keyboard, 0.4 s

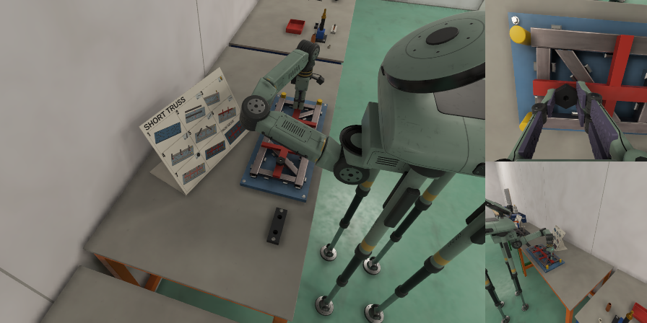R 248 841 1073, 0 100 0, -25 0 -97, 32. Base. Camera 919, 0 76 65, 100 0 0

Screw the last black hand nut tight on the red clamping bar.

> e48 x9
